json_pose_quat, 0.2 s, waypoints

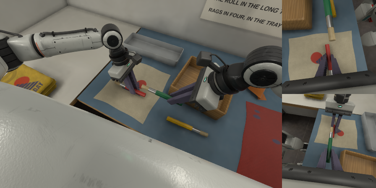R 389 4 113, 5 50 -86, 99 -10 0, 17. L 426 179 21, -3 -26 -97, -99 10 0, 17. Base. Head 22 58. Camera 134 26 509, 49 20 -85, 37 -93 0
{"right": {"position": [0.389, 0.004, 0.113], "rotation": [0.174, -0.717, -0.646, -0.194], "gripper": 0.017}, "left": {"position": [0.426, 0.179, 0.021], "rotation": [0.099, 0.664, -0.736, 0.088], "gripper": 0.017}, "base": [0.000, 0.000, 0.000], "head": [0.384, 1.013]}

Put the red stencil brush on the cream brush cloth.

{"right": {"position": [0.385, 0.010, 0.107], "rotation": [0.176, -0.716, -0.646, -0.196], "gripper": 0.014}, "left": {"position": [0.426, 0.179, 0.018], "rotation": [0.094, 0.663, -0.737, 0.089], "gripper": 0.014}}
